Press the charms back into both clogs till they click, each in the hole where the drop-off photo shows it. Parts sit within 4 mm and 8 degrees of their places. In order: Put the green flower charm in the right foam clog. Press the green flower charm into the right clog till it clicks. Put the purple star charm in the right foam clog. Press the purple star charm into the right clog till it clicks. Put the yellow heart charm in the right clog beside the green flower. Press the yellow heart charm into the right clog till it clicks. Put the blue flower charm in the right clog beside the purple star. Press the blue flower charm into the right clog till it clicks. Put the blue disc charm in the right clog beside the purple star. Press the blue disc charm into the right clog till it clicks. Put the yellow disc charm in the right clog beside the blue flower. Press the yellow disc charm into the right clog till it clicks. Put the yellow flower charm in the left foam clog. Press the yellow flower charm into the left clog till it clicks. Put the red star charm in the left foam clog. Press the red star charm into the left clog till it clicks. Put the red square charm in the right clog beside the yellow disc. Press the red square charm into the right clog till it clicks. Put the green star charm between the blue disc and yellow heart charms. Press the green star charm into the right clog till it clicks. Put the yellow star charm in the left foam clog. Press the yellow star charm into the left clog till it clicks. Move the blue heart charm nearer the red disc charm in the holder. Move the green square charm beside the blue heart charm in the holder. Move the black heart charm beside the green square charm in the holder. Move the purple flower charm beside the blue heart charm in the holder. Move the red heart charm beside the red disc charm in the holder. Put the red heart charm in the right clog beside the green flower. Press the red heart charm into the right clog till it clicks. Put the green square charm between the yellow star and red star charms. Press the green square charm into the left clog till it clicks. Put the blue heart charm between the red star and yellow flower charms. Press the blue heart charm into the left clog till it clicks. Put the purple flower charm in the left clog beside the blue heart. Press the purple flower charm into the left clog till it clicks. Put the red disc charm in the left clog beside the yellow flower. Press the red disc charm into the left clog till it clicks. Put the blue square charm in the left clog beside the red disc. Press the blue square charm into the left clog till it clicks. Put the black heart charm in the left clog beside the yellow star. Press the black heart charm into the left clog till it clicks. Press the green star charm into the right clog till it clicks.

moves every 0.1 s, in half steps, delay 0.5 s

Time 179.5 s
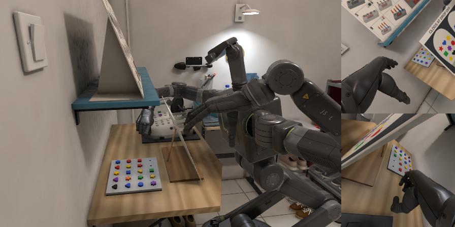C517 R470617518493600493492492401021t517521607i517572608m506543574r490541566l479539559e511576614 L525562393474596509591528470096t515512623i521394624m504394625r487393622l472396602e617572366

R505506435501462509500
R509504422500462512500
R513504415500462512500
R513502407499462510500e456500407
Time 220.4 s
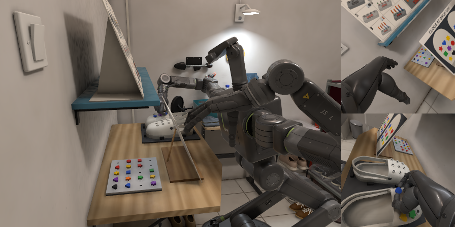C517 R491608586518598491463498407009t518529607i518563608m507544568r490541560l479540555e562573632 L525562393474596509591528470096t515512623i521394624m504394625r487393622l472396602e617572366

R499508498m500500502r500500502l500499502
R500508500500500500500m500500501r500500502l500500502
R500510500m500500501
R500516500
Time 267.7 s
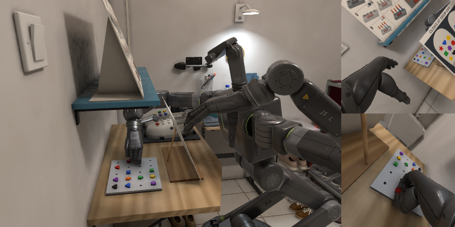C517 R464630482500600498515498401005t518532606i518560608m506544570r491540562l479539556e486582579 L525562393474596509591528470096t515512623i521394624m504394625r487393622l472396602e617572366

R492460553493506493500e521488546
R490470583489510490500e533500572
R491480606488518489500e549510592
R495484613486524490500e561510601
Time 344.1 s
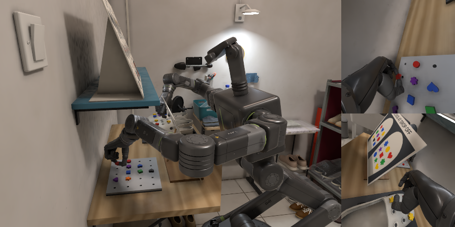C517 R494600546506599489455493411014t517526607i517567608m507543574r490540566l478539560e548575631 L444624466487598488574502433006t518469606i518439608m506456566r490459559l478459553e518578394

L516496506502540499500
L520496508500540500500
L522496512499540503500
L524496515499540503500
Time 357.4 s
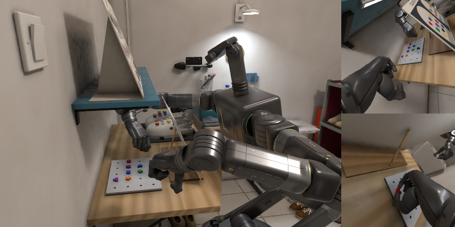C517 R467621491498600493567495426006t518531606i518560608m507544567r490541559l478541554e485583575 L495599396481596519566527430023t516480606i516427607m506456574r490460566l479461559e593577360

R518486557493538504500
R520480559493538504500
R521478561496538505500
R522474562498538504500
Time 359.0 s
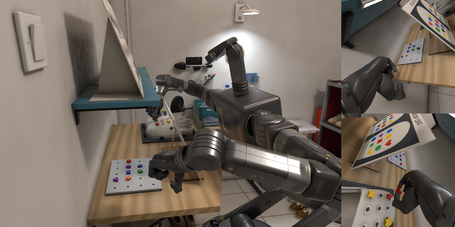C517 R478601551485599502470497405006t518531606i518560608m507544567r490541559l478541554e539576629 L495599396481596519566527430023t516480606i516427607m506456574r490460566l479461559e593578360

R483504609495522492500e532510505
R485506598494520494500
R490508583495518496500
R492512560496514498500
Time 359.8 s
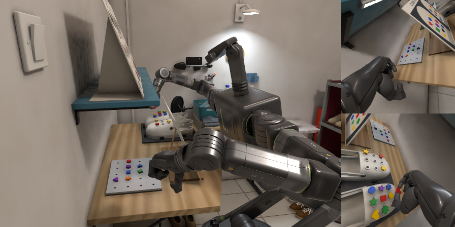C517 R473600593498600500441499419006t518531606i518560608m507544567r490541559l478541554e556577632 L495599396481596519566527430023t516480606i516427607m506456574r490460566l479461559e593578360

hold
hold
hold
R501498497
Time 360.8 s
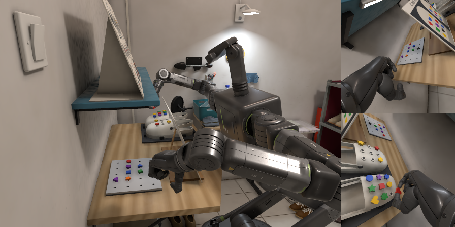C517 R472603599499600499438498422006t518531606i518560608m507544567r490541559l478541554e557577632 L495599396481596519566527430023t516480606i516427607m506456574r490460566l479461559e593578360

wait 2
R504518499500502500500
R504536499500506500500
R504538499
R503524501
R503514501
R500508500
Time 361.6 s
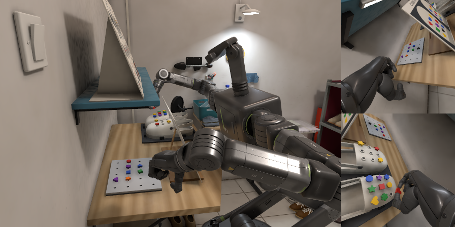C517 R472603598499600499438498422006t518531606i518560608m507544567r490541559l478541554e557577632 L495599396481596519566527430023t516480606i516427607m506456574r490460566l479461559e593578360

R500504500
hold
hold
hold
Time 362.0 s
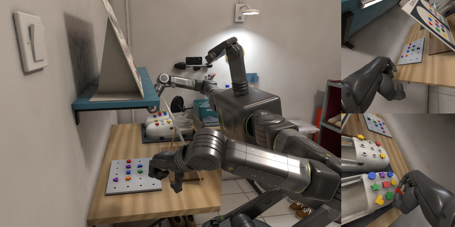C517 R472610599499600499436498423006t518531606i518560608m507544567r490541559l478541554e560577633 L495599396481596519566527430023t516480606i516427607m506456574r490460566l479461559e593578360

R502500499t501500500i500498499
R502502499t499500500i500499500
Rt500499500i500501500
R502498499t500498500i500502500
R501484502497500502500t500497500i500503500
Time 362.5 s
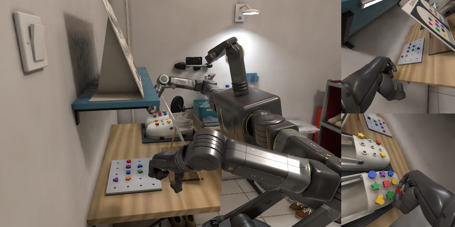C517 R472611599499600499436498423006t518531606i518560608m507544567r490541559l478541554e560577633 L495599396481596519566527430023t516480606i516427607m506456574r490460566l479461559e593578360

R499470498496500505500t500497500i500503500
R492470484494500506500t499496500i499505500m500499503r500500502l500500502
R486484471495500503500t500498500m500499505
R486496475497500502500m500500505
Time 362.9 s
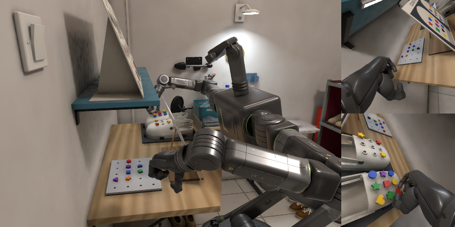C517 R472611598499600499436498423008t517530606i518562608m507544567r490541559l478541554e560577633 L495599396481596519566527430023t516480606i516427607m506456574r490460566l479461559e593578360

R493504490m500500504r500500502l500500502
R501506497
R503508501m500500502r500500502
R503510501r500500502l500500501
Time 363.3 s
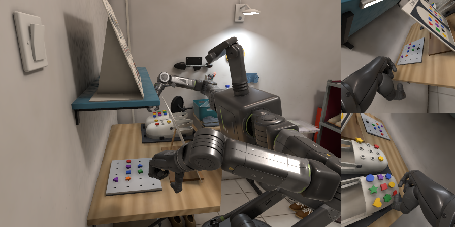C517 R471607596496600495436494423014t517526606i517567608m507543569r490541560l478541555e559577632 L496599396481596519566527430023t516480606i516427607m506456574r490460566l479461559e593578360

R502514499r500500502
R502526499r500500502
R502542499t500500501l501499501
R499542498r500499501
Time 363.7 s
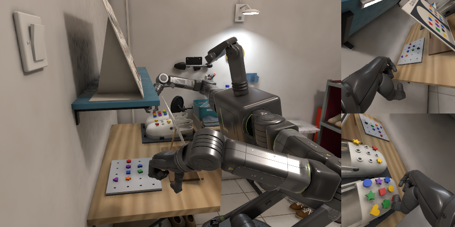C517 R470608594496600495436493423015t517526606i517568608m507543573r490541563l478541557e559577632 L495599396481596519566527430023t516480606i516427607m506456574r490460566l479461559e593578360

R498538497r500499501
Rt502496506l500499501
hold
Rt503495508
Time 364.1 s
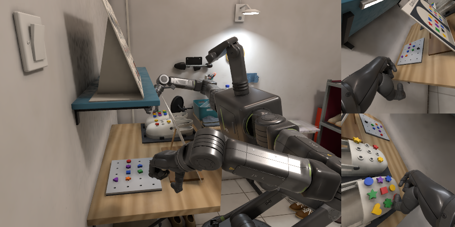C517 R470610595495600495436493424013t516528603i517568608m507544574r490541565l478541558e560576633 L496599396481596519566527430023t516480606i516427607m506456574r490460566l479461559e593578360

R495522496t502490509i499503500
R495500496t503489509i500503500l501500500
R498482489497496499500t503488509
R505470478498496501500t503490507
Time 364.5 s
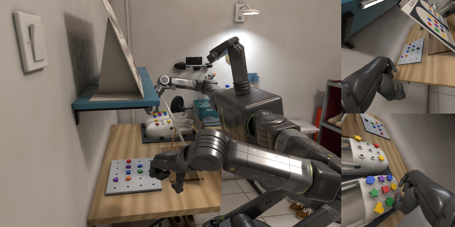C517 R471610595495600496435494424012t516529601i517568608m507544574r490540566l478539559e560576633 L496599396481596519566527430023t516480606i516427607m506456574r490460566l479461559e592578360

R512460452501492504500t502493504
R516456422503488508500t499502498
R520464399505482508500t498506496
R520474389505480508500t498506496
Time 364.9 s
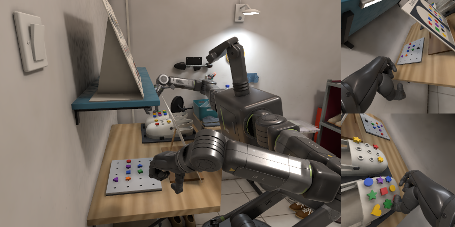C517 R469608593496600496436494423020t517522608i517570608m507544574r490540566l479539559e558577632 L495600395481596519566527430023t516480606i516427607m506456574r490460566l479461559e593578360

R519486387504480509500t499504497
R519496387502478511500
R519508390499476510500
R516516389497474509500
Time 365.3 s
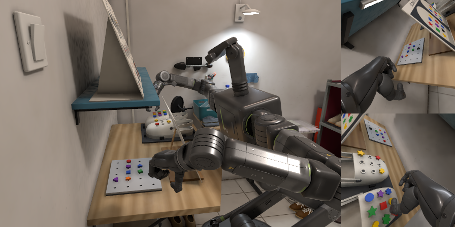C517 R472601580492600498443494418023t518519609i517570608m507544574r490540566l479539559e555576632 L496599396481596519566527430023t516480606i516427607m506456574r490460566l479461559e593578360

R511522390496472508500
R505528391494468509500
R500532397493466507500e425502473
R495534405491464504500
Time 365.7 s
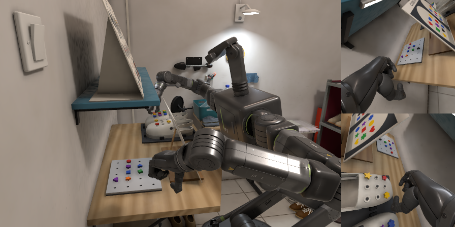C517 R476600557486599499457492410019t517523606i517571608m507544574r490540566l479539559e545576631 L495599396481596519566527430023t516480606i516427607m506456574r490460566l479461559e593578360

R488532417492462503500
R484530424493462500500
R477526429493462500500
R473522434493462497500
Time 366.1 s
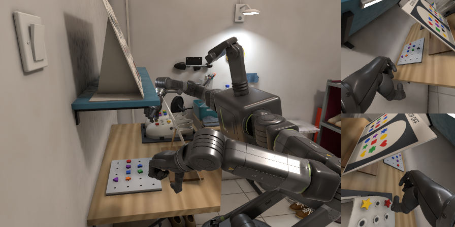C517 R477606535482598492477487403019t517523606i517571608m507544574r490540566l479539559e530577626 L495599396481596519566527430023t516480606i516427607m506456574r490460566l479461559e593578360

R473522434498462497500
R472520425501462497500
R476520413503464501500e419512410
R479520399504466502500e420508397
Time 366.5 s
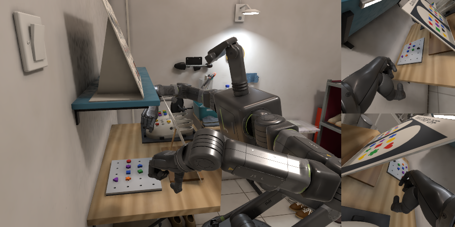C517 R474611520484597483500483401019t517523606i517571608m507544574r490540566l479539559e519579620 L495599396481596519566527430023t516480606i516427607m506456574r490460566l479461559e593578360

R486516392506470506500e429504391
R494514389507474507500e439500385
R501508389508480512500e451492389
R509506389509484513500e461488389
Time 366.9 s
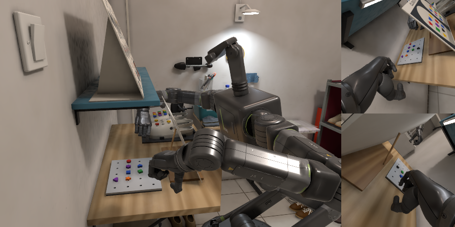C517 R468617503492597479529482406019t517523606i517571608m507544574r490540566l479539559e499584602 L495599396481596519566527430023t516480606i516427607m506456574r490460566l479461559e593578360

R510508398509488513500e469488398
R510506410506492513500e478488409
R508512432504494509500e488494431
R508514454502496506500
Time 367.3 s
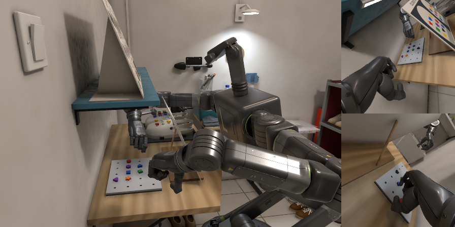C517 R466620481492598482547488412019t517523606i517571608m507544574r490540566l479539559e486583579 L495599395481596519566527430023t516480606i516427607m506456574r490460566l479461559e593577360

R505514475501498504500
hold
R500500500
hold
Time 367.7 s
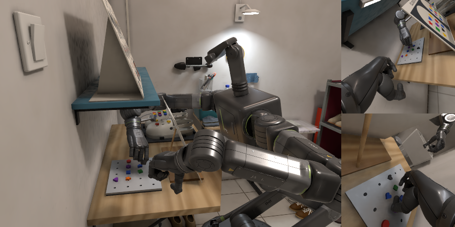C517 R467622462485598487553497415019t517523606i517571608m507544574r490540566l479539559e481581561 L495599395481596519566527430023t516480606i516427607m506456574r490460566l479461559e593578360

hold
hold
hold
R502498503
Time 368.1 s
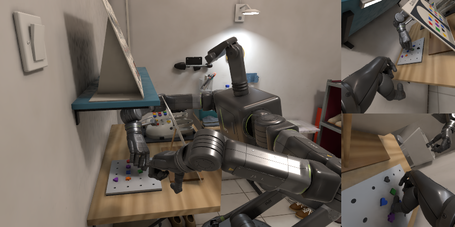C517 R467624459483598487554498416019t517523606i517571608m507544574r490540566l479539559e481581557 L495599395481596519566527430023t516480606i516427607m506456574r490460566l479461559e593577360

R502498506
hold
hold
hold
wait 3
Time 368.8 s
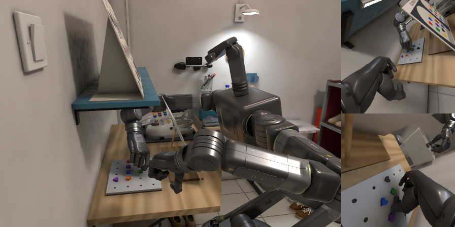C517 R468624459483598487554498416019t517523606i517571608m507544574r490540566l479539559e481582558 L495599395481596519566527430023t516480606i516427607m506456574r490460566l479461559e593577360

R503516501t500503500i500495500
R502532499
R502532499t501503500i501495500
R500514500500500500500t501503500i501495500
Ri501495500
Rt500503500i500495500
R501500504t500503500i500495500
Rt500504500i500495500
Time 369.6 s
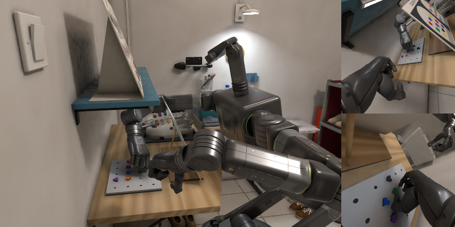C517 R468627459483598487554498416015t517525606i517567608m507544574r490540566l479539559e481584558 L495599395481596519566527430023t516480606i516427607m506456574r490460566l479461559e593577360

Rt500504500i501495500
Rt500500499i500499499
Rt500501498i500497498m500500498r500500498l500500499
Rm500500497r500500497l500500497
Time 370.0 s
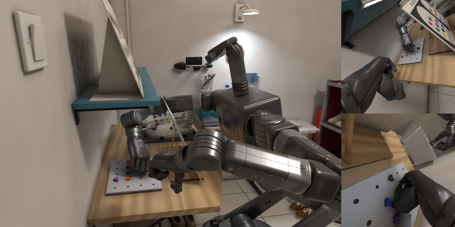C517 R468629458484598487554498416009t517529606i518561608m507544574r490540566l479539559e481585557 L496599395481596519566527430023t516480606i516427607m506456574r490460566l479461559e593577360

Rt501503499m500500497
Rm500500497r500500497l501500497
Rm500500497r500500497
Rt500501499i501496499m500500497l500501498
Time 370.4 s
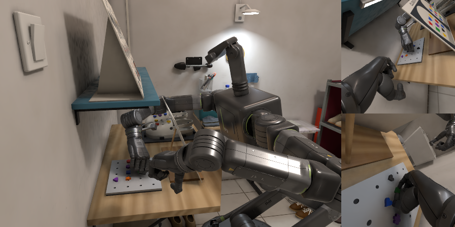C517 R468629459484598487554498416006t517531607i518559608m507544574r490540566l479539559e481585558 L495599395481596519566527430023t516480606i516427607m506456574r490460566l479461559e593577360

R501492502
R502482503m500500498r500501498l500501499
R500468512497502499500i500497499
R499458527496502498500r500501499
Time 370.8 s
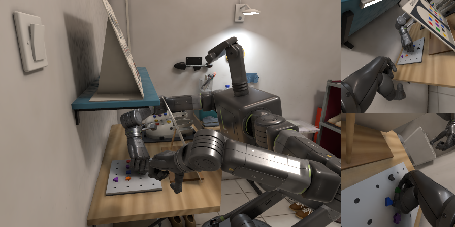C517 R467629459484598487554498416005t518532606i518560607m507544570r490540562l479539556e481585558 L495599396481596519566527430023t516480606i516427607m506456574r490460566l479461559e593578360

R494460557492504496500r500501500e507488558
R491466585488508493500m500500501l500500501
R489474608486512493500r499500501
R492480615485512491500
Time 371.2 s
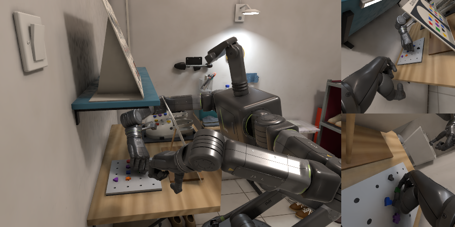C517 R468627459484598487554498416005t518532606i519559608m507544567r490540560l479540554e481584558 L495599395481596519566527430023t516480606i516427607m506456574r490460566l479461559e593578360

R498482616484516494500e551512617
R505480614486520497500e561502615
R515476614488526500500e574496616
R521474613491528501500e582492611
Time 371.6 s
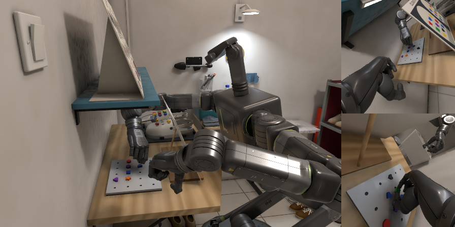C517 R466620471486597482550491414005t518532606i518560608m507544567r490541560l479540554e484583575 L495599395481596519566527430023t516480606i516427607m506456574r490460566l479461559e593578360

R528470608493532504500e591484603
R533466605497534507500t499500500e600478594
R536464603502532506500e604474582
R536464603505528504500t500501499i501496498
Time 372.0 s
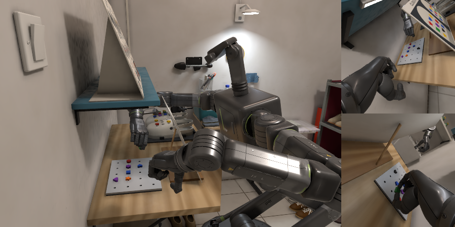C517 R466616494486595473539481410005t518532606i518560608m507544568r490541560l478540555e497585599 L495599396481596519566527430023t516480606i516427607m506456574r490460566l479461559e593577360

R533468605507522503500t500503499i501495498r500501499l501500499
R533470605510514501500m500500499
R536470598514504496500t500502499
R540470586517494493500
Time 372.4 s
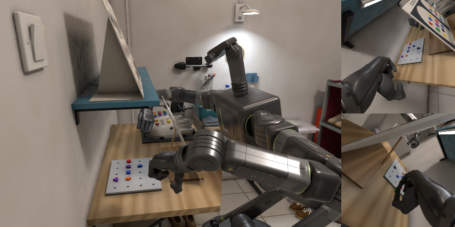C517 R471610516476594474518478404005t518531606i518559608m507544568r490541560l478540555e517581619 L495599396481596519566527430023t516480606i516427607m506456574r490460566l479461559e593578360

R541474562519488490500
R537480538518484491500
R528492520516486492500
R519502511511490495500i501496498
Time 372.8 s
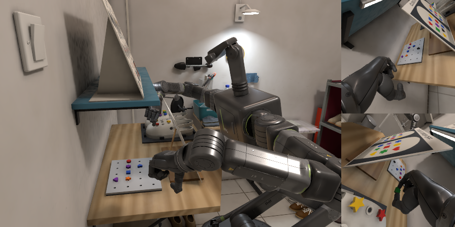C517 R478604537472594482505483402005t518532607i518559608m507544567r490542560l479540554e536577628 L495599396481596519566527430023t516480606i516427607m506456574r490460566l479461559e593578360

R512504504508494497500t499501499
Rm500500501
Rr500500501l500500501
Rt500501499i500496498
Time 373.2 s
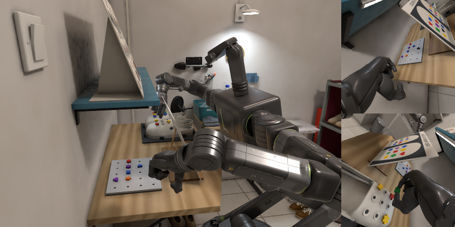C517 R486600549478597492512494401005t518532607i518559608m507544567r490542560l479540554e540576629 L495599396481596519566527430023t516480606i516427607m506456574r490460566l479461559e593578360

R501498502
hold
hold
hold
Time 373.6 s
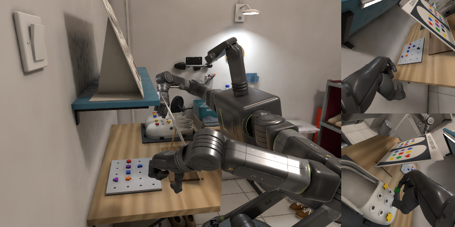C517 R488601550480598496516499401005t517532607i519559608m507544567r490542560l479540554e539576629 L495599396481596519566527430023t516480606i516427607m506456574r490460566l479461559e593578360

hold
hold
hold
R502500499
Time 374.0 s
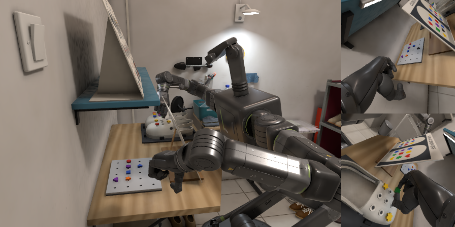C517 R488601550480598495516499401005t518532607i518559608m507544568r490542560l478541555e540576629 L495599396481596519566527430023t516480606i516427607m506456574r490460566l479461559e593578360

hold
hold
R502498499
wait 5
R498518501
R497536499497502499500
R497538499
R500524500
R501514502
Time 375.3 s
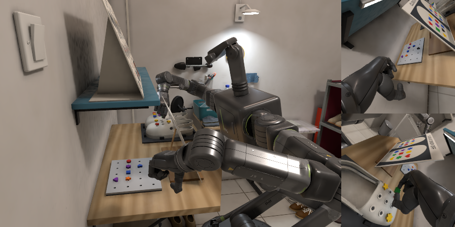C517 R488601549480598495516499401005t518532607i518559608m507544568r490542560l478541555e539576629 L495599396481596519566527430023t516480606i516427607m506456574r490460566l479461559e593578360

R503510501
hold
hold
hold
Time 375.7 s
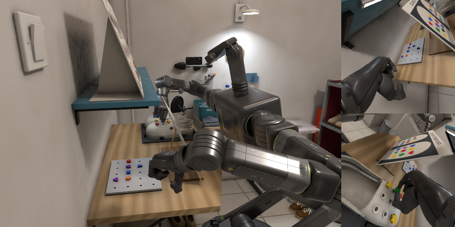C517 R487607549480598495515498401005t518532607i518559608m507544568r490542560l478541555e541577630 L495599396481596519566527430023t516480606i516427607m506456574r490460566l479461559e593578360

R500502500i501498499
R500504500t501500500i500499500
R501504502t500499500i500501500
R501500502500502500500t500498500i500502500
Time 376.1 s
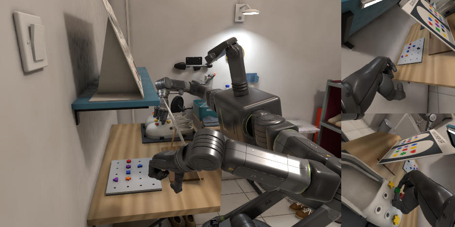C517 R487609549480598495515498401005t518532607i518559608m507544568r490542560l478541555e541577630 L495599396481596519566527430023t516480606i516427607m506456574r490460566l479461559e593578360

R501484502499510496500t500497500i500503500
R500470500500518488500t500496500
R500470500497524485500t499495500i499506500m500500503r500500502l500500501
R500482500497524485500t499498500m500500504l500500502
R502492492496524486500m499500505r500500502
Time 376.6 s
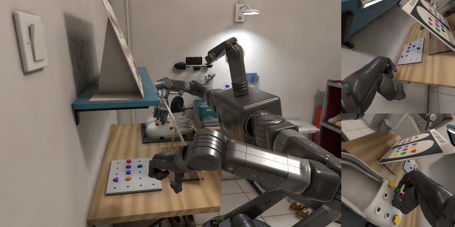C517 R487609549480598494515497401006t518531606i518560608m507544568r490542560l478541555e542577630 L495599396481596519566527430023t516480606i516427607m506456574r490460566l479461559e593578360

R502498482495524484500r500500502l500500502
R501500476495524484500m500500502r500500502
R499500477494524487500m500500501r500500502
R500502486497516492500m500500501l501500501
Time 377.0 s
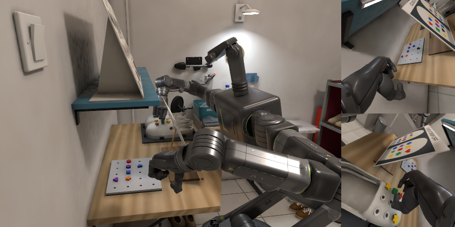C517 R487605549486599496504496400012t518527606i518564608m507544568r490542561l478540555e541577630 L495599396481596519566527430023t516480606i516427607m506456574r490460566l479461559e593578360

R501504494r500499501
R502506499r500499501l501499501
R503508501
R501510502
